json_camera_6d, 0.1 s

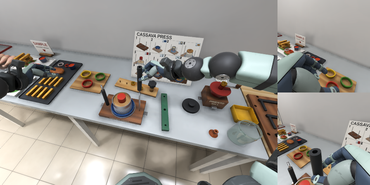R 7 -64 479, -78 47 41, -12 -76 64, 7, tips 12 25 104, 13 51 105, 5 38 53, -9 36 47. L -357 -87 506, 62 -5 79, 65 59 -48, 20, tips 13 -17 105, 13 -62 106, 6 -36 62, -8 -34 55. Base. Head -5 50. Camera 605, 0 -64 -77
{"right": {"position": [0.007, -0.064, 0.479], "rotation": [-0.615, -0.452, -0.646, -0.121, -0.755, 0.644], "gripper": 0.007, "thumb": [0.012, 0.025, 0.104], "index": [0.013, 0.051, 0.105], "middle": [0.005, 0.038, 0.053], "ring": [-0.009, 0.036, 0.047]}, "left": {"position": [-0.357, -0.087, 0.506], "rotation": [0.438, -0.808, -0.395, 0.655, 0.587, -0.476], "gripper": 0.020, "thumb": [0.013, -0.017, 0.105], "index": [0.013, -0.062, 0.106], "middle": [0.006, -0.036, 0.062], "ring": [-0.008, -0.034, 0.055]}, "base": [0.000, 0.000, 0.000], "head": [-0.093, 0.877]}

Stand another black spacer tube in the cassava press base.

{"right": {"position": [0.008, -0.060, 0.480], "rotation": [-0.615, -0.452, -0.646, -0.121, -0.756, 0.644], "gripper": 0.000, "thumb": [0.014, 0.041, 0.100], "index": [0.015, 0.036, 0.100], "middle": [0.005, 0.038, 0.053], "ring": [-0.009, 0.036, 0.046]}, "left": {"position": [-0.357, -0.087, 0.506], "rotation": [0.437, -0.808, -0.395, 0.655, 0.587, -0.476], "gripper": 0.020, "thumb": [0.013, -0.017, 0.104], "index": [0.013, -0.062, 0.106], "middle": [0.006, -0.036, 0.061], "ring": [-0.008, -0.034, 0.055]}, "base": [0.000, 0.000, 0.000], "head": [-0.090, 0.876]}
